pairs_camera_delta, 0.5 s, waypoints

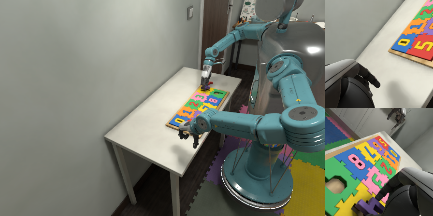R 289 -147 1343, 5 81 59, -54 52 -66, 17, tips 15 25 124, 15 70 125, 6 43 72. L 113 147 883, 6 80 60, 68 41 -61, 42, tips 15 -8 124, 15 -86 126, 6 -44 74. Base. Camera 766, -7 -79 -61

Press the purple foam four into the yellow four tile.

R: position x=+1 y=+11 z=+8 grip=-2 thumb thumb_x=+0 thumb_y=+1 thumb_z=+0 index index_x=+0 index_y=-2 index_z=+0 middle middle_x=+0 middle_y=+0 middle_z=+0 | L: position x=+0 y=+0 z=+1 grip=-1 thumb thumb_x=+0 thumb_y=-1 thumb_z=+0 index index_x=+0 index_y=-1 index_z=+0 middle middle_x=+0 middle_y=+0 middle_z=+0 | base forward=+0 left=+0 turn_left=+0.0
